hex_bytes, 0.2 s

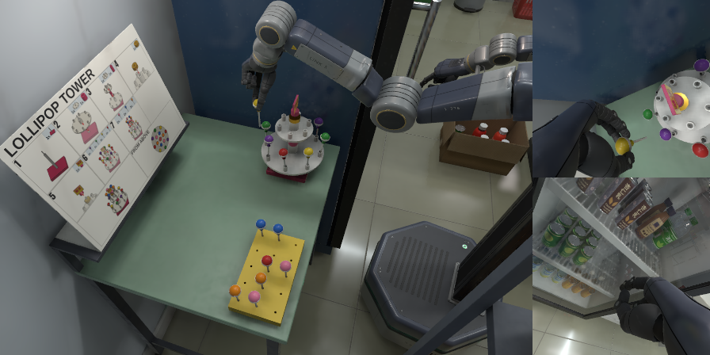R 581 797 1022, 11 98 18, -85 0 53, 0, tips 33 78 95, 29 110 122, 6 40 64, -10 37 59, -22 38 55. L -26 608 737, -22 92 -33, 10 -32 -94, 18, tips 16 -30 124, 23 -62 125, 7 -63 125, -10 -42 56, -22 -41 51. Base. Camera 1652, -1 78 63, 100 1 0

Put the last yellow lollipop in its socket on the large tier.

7FC800802800800800FFF80080080080080080080080080080080080080080080091B5D37568397A48CEF92800800800800800800800800800800800800800800800800800800
